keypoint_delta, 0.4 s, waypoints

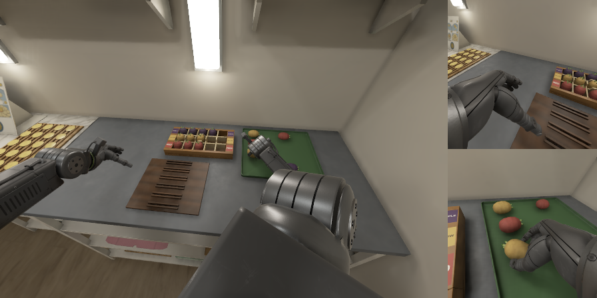R 141 585 558, -34 89 31, 78 7 63, 24, tips 13 14 105, 13 63 105, 6 37 61, -9 34 55, -18 33 49. L -348 440 395, 49 80 36, 66 -7 -75, 81, tips 13 10 103, 18 -89 104, 3 -90 105, -11 -90 102, -24 -88 86. Base. Head -54 45. Camera 1472, 0 71 71, 100 0 0

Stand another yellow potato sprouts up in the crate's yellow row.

R502477500510501505484499487t502521495i503480495m500500496r500500497l501500498 L500500500 B500500500
